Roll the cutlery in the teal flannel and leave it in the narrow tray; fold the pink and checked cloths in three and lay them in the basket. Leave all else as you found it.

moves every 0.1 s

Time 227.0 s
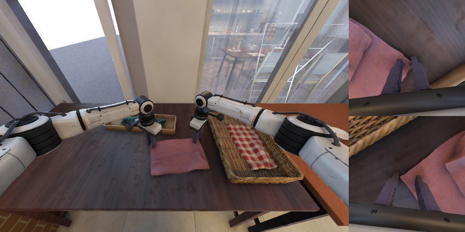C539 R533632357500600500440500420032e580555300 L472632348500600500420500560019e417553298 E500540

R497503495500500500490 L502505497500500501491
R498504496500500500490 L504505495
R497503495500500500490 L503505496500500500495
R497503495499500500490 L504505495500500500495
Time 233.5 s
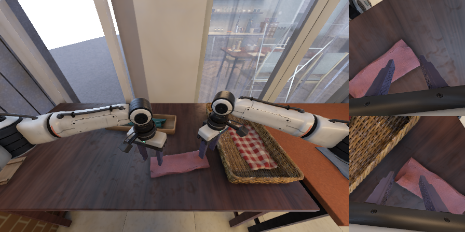C539 R538616327498600499415498447059e604551290 L479616318502600500403502526060e406550294 E500540

R495496507500534500500 L503496508500466500500
R496497505500525500500 L503497506500475500500e503498502
R498498503500516500500 L502498504500485500500e503497502
R499499501500508500500 L501499502500493500500e501498501
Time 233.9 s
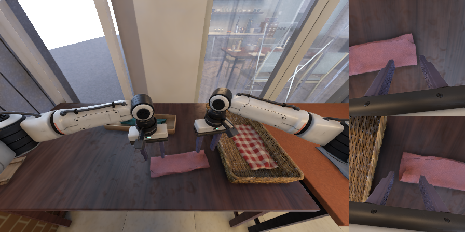C539 R536615330498600499401498483059e602551291 L480615321502600501401502487060e408550295 E500540

hold
R500500500
L500500500500500500500
R500501500 L499501500500500500493
R500504499 L498504499
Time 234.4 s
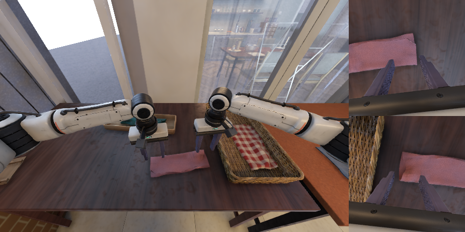C539 R536615330498600499401498486059e602551291 L480615321502600501401502485060e408550295 E500540

R500509497 L498509497
R501516496 L497516496
R501521496 L496521496
R500523496500501501500 L496523497500501500500
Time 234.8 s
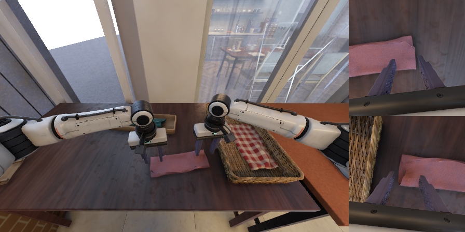C539 R536621328498600499401498485059e602555290 L479621320502600501401502485053e407553294 E500540

R500523497 L497523498
R500521498500500500500 L499520499
R500516500 L499516500
R500511500 L500512500
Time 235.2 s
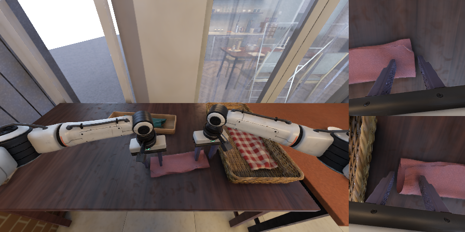C539 R536629327497600499401497486059e602559289 L478629319502600500401502486053e406557293 E500540

R500507500 L500507500
R499504500 L501503500
R498501500500500500471 L502503500500500500475
R496501500 L504503500
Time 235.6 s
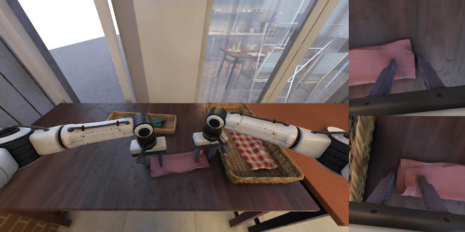C539 R536632328497600500401497486059e602560289 L479631320503600501401503486053e407558293 E500540

R494501499500500500460 L505503500499500500462
R493501499500500500460 L506503500
R493501499500500500490 L507503500500500500460
R493501499500500500490 L506503500500500501490
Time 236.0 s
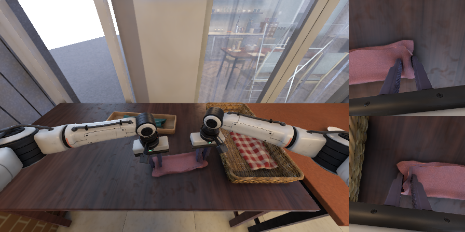C539 R533631327497600500401497486020e600560290 L481631320504600501401504487026e409558294 E500540

R493501499500500499490 L504503500499500501492
R493501499500500499490 L506503501499500501493
R494501500500500500490e496497503 L506503500499500501493
R496501500500500500490 L505503500500500500490
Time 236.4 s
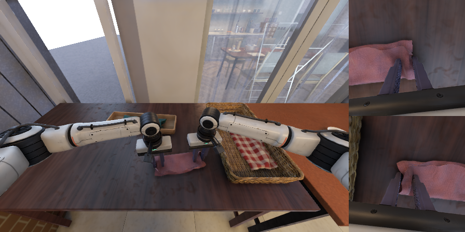C539 R530631327497600500401497486017e598560291 L484631320502600501401502486023e412558295 E500540

R498501500500500500492 L503503500500500500490
R498501500499500500490 L501503499499500500495
R499501500499500500490
R500501500500500500490 L500503499500500500494
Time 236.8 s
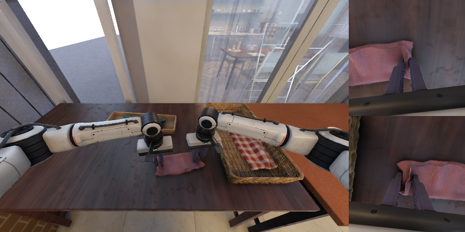C539 R529632327498600499401498486020e597560291 L485631320503600501401503486013e412559295 E500540

R500501500500500500490 L500503499500500500494
R501501500500500500495 L500503499499500500494
R500501501500500500495
hold
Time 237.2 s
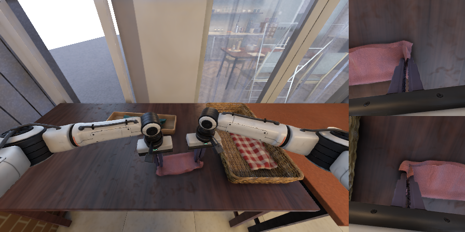C539 R529632326497600500401497486004e597560291 L485631320503600501401503486007e412559295 E500540

hold
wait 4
R501497500 L500499499
R501492500 L500494499
R500483501 L500484500
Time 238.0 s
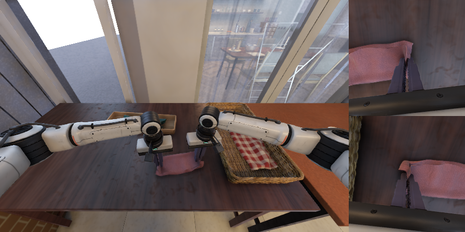C539 R529630326497600500401497486005e597559291 L485630320503600500401503486007e412558295 E500540

R500474501 L499474500e498485503
R501465500 L499465500e498480504
R502458500 L499458500
R501453500 L499453500
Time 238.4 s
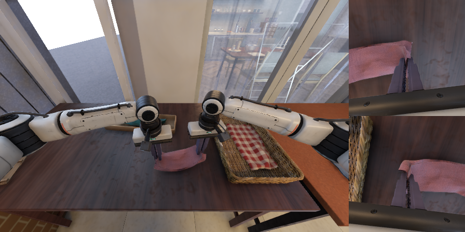C539 R530613326497600500401497486005e598553292 L484613320503600500401503486007e411551296 E500540

R501451500 L499450500
R500453500 L499453500
R500459500 L500459500
R501471500e497484503 L500471500
